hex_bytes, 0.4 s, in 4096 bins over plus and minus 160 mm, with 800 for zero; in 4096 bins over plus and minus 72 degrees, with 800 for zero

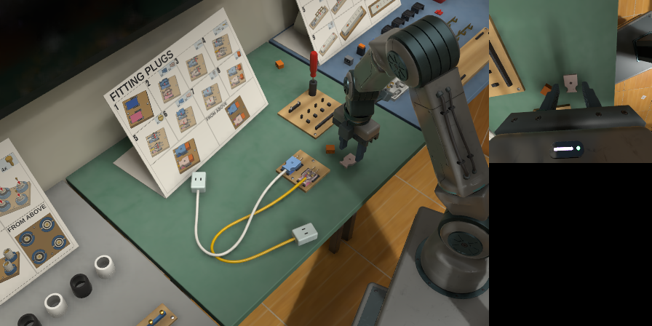R 244 1131 1004, 0 100 0, 64 0 -77, 44. Base. Camera 1932, -2 76 65, 100 2 0

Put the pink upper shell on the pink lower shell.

80980881B800800807988800800800
